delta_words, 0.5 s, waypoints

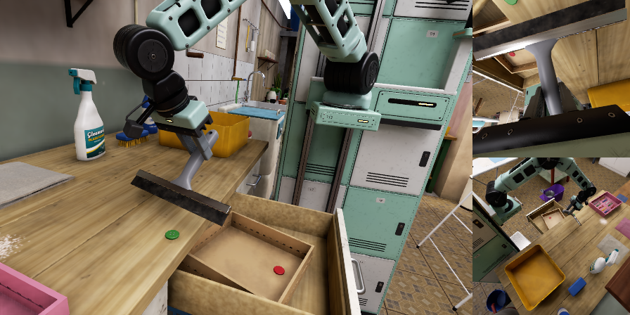R -62 168 518, 37 82 44, -82 6 57, 30. Camera 1183, 3 32 95, 100 -10 0

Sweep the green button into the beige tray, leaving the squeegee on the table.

R left 68 down 21 near 53 ccw 17 close 30
